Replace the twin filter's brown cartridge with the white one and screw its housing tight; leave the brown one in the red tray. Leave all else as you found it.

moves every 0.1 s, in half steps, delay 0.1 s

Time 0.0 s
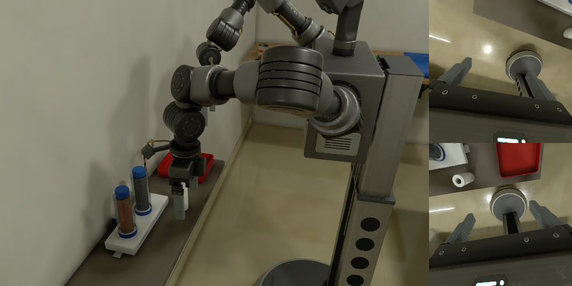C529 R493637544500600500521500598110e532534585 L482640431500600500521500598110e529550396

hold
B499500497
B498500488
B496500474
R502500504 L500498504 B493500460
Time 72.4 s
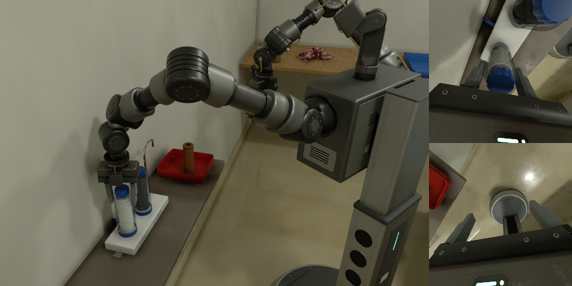C529 R547655602500600500579500562110e603551609 L431673473500600501598500478057e483567457

L500498500500614502500
L500498502500576502500e501482526
hold
L500498502500506502500
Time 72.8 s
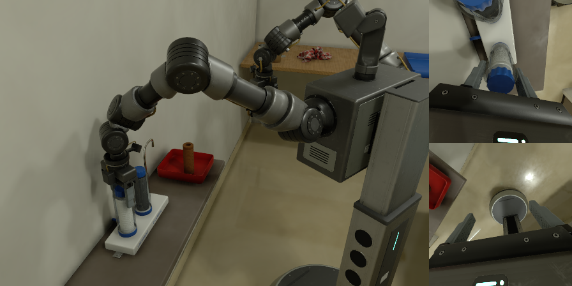C529 R547655602500600500579500562110e603551609 L431673473501600500573500431057e483565461

hold
hold
L500498500500454502512
L500498500500408502500
L500498502500380502500
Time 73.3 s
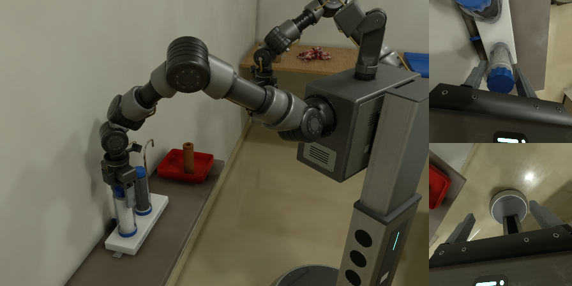C529 R547655602500600500579500562110e603551609 L431673473501600500578500437057e483565461

L500498502500376500500
L502500500500376500500
L500500498500378500500e496524476
L500500498498378500500
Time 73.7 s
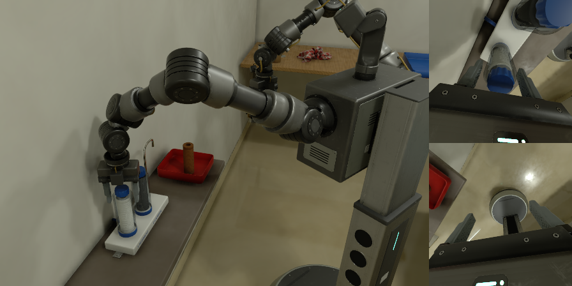C529 R547655602500600500579500562110e603551609 L431672474500600501599500515069e483569454

L500500500500378500500
L502500502500378500500
L502500500500378500500
L500500500500378500500e496526483
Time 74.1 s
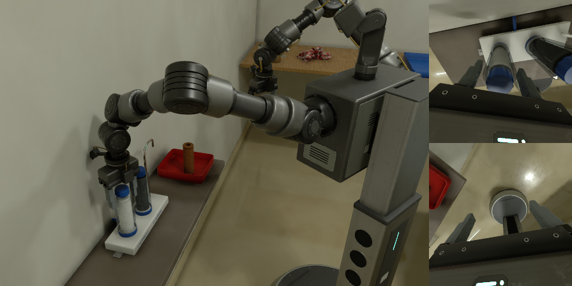C529 R547655602500600500579500562110e603551609 L431673474500600500555500584069e482575449

L500500500500394500460
L500500500500470500460
L502500500500558500460
L502500500500610500460
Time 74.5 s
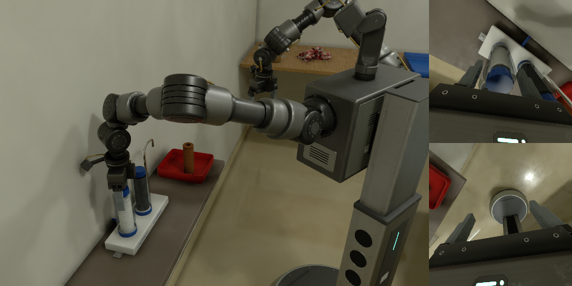C529 R547655602500600500579500562110e603551609 L430673473500600500502500600058e482578447

L502500502500624500490
L502500502500624500490e503468526
L502500500500624500490
L502500500500624500500
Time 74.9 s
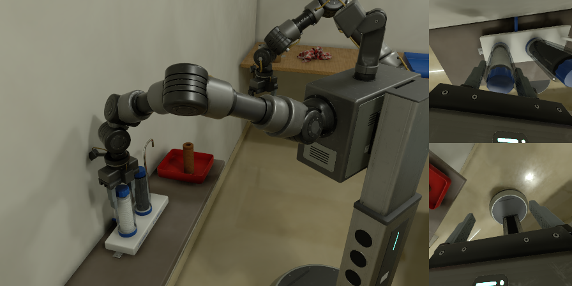C529 R547655602500600500579500562110e603551609 L431673473500600500567500574057e482574450

L502500500500622500500
L502500500500622500500e500472536
L500500500498624500500
L500500500498622500500
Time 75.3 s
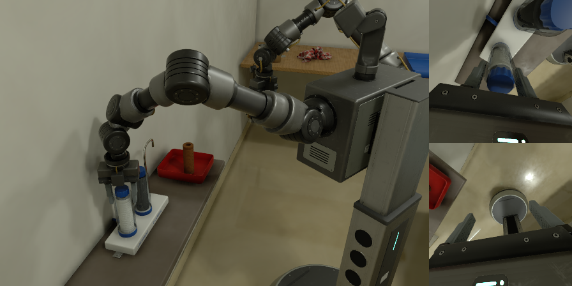C529 R547655602500600500579500562110e603551609 L431673474500600501600500499057e483568455

L500500500498606500512
L500500500498530500500
L500498500498444500500
L500498500500390500500
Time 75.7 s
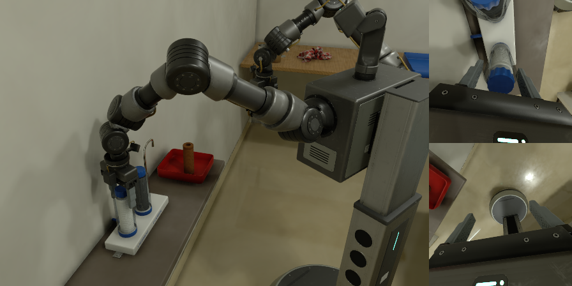C529 R547655602500600500579500562110e603551609 L431673474500600500584500446069e483566459

L500500500500378500500e499522470
L500500500500376500500
L500500500498376500500
L500500500500378500500
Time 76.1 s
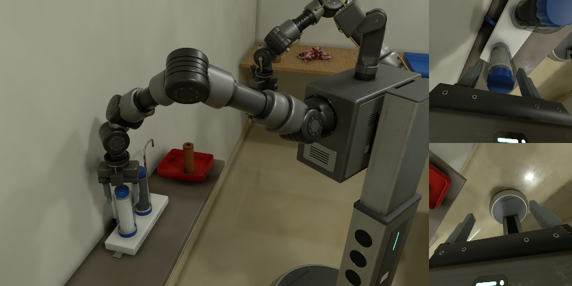C529 R547655602500600500579500562110e603551609 L431673474500600500597500525069e483571453

L502500500500378500500
L500500500500378500500e496524480
L500500500500378500500
L500500500500380500500
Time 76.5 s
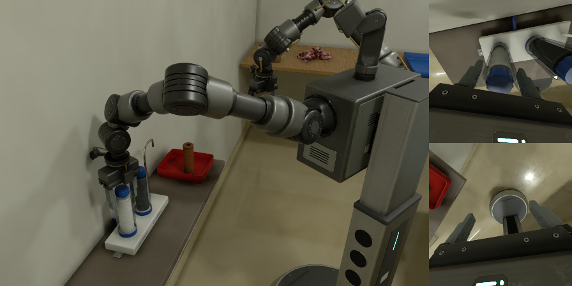C529 R547655602500600500579500562110e603551609 L431673474500600500546500589069e482576448

L502500500500392500460
L500498500500470500460
L502500500500556500460
L502498500500610500460e504468524
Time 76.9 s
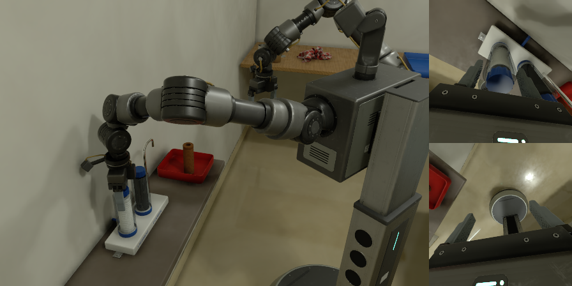C529 R547655602500600500579500562110e603551609 L430673473500600500502500600059e482579446

L502500502500624500490
L502500500500624500490
L502500500498624500490
L502500500498624500500
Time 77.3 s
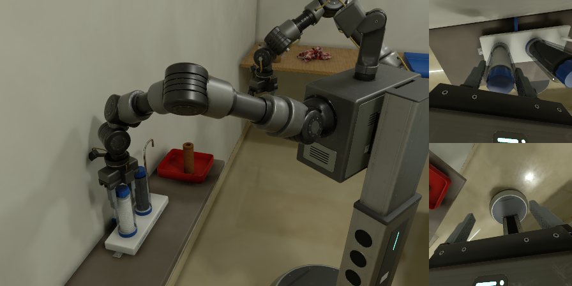C529 R547655602500600500579500562110e603551609 L431673474500600501575500566058e483573451

L502500500498624500500e501470534
L500500500498622500500
L500500500498622500500
L500500500500624500500
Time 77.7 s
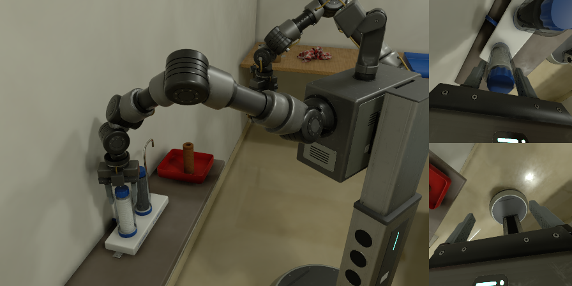C529 R547655602500600500579500562110e603551609 L431673474500600501600500500058e483569455

L500500500500616500500e502476536
L500500500500574500500
L500498500500532502500
hold
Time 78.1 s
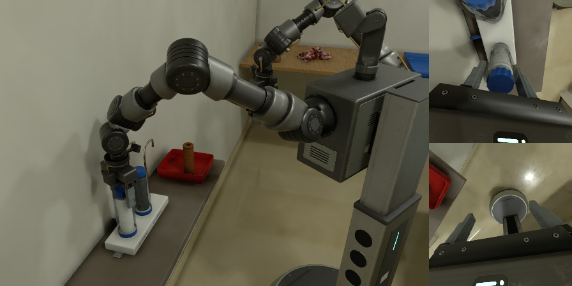C529 R547655602500600500579500562110e603551609 L431673474501600501573500431058e483565461

hold
hold
hold
hold
hold
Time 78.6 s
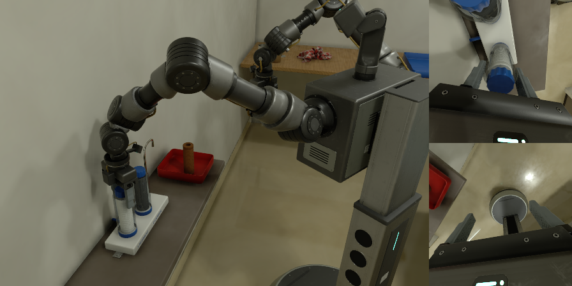C529 R547655602500600500579500562110e603551609 L431673474501600501572500431058e483565461

hold
L500496502498454502511
L500496502498408500500
L500498502500380500500
L500498500500378500500
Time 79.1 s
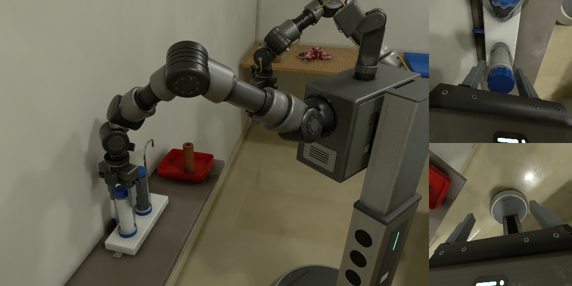C529 R547655602500600500579500562110e603551609 L431673474500600500596500473069e483567457

L502500500500376500500e497524472
L500500500498378500500
L500500500498376500500
L502500500500378500500
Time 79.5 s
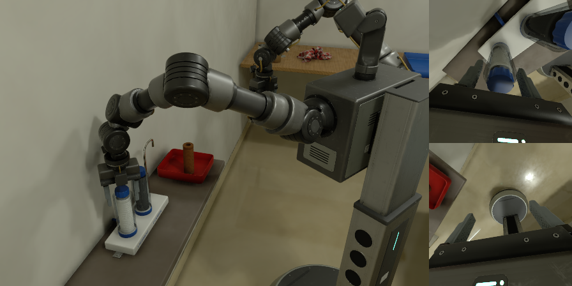C529 R547655602500600500579500562110e603551609 L431673474500600500584500554069e482572452

L502500500500378500500
L502500500500380500500e496526480
L500500500500380500500
L500500500500392500460
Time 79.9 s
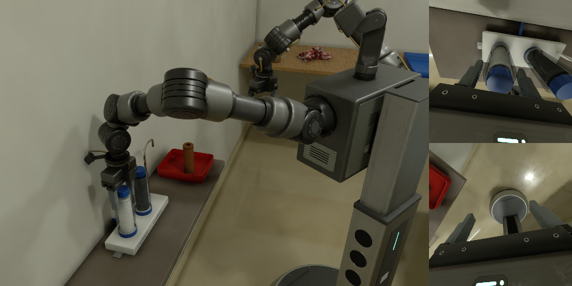C529 R547655602500600500579500562110e603551609 L431673474500600500517500599069e482578447

L500500500500470500460
L500500500500556500460
L502500500500612500460e504468522
L502498502500624500490
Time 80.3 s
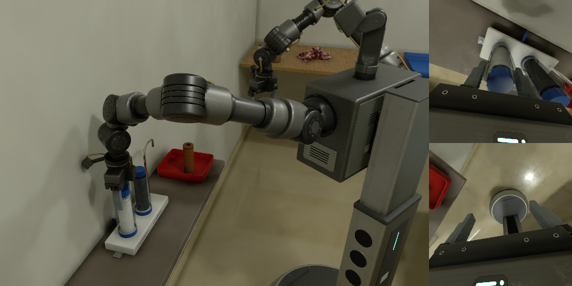C529 R547655602500600500579500562110e603551609 L431673473500600500521500598057e482579446

L502498502500624500490
L502498502500622500490
L502498502500624500500
L502498502500624500500e503470534
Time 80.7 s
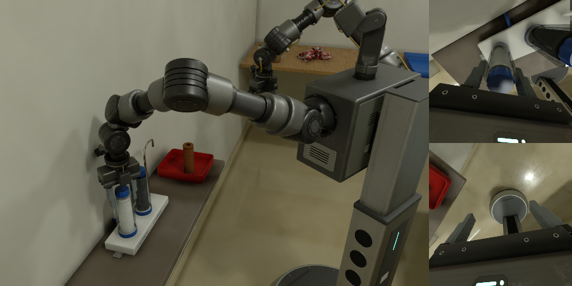C529 R547655602500600500579500562110e603551609 L431673473500600500587500550057e482573451

L502498502500622500500
L500498502498622500500
L500498502498622500500
L500498502498608500512
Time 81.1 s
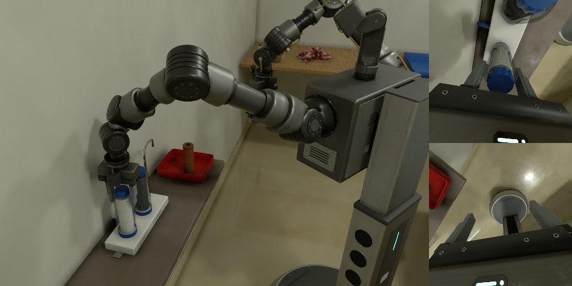C529 R547655602500600500579500562110e603551609 L431673473500600501595500469057e483568457

L500498502498530500500
L500498502500444500500e499506490
L500500500498390500500
L500500496498378500500
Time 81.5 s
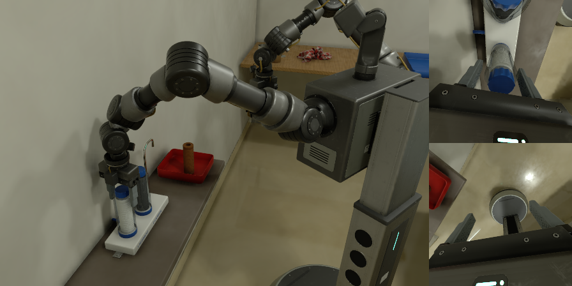C529 R547655602500600500579500562110e603551609 L431673474500600501593500463069e483566459

L502500498500376500500
L502500500500378500500
L502500500500378500500
L500500500498378500500e496524480
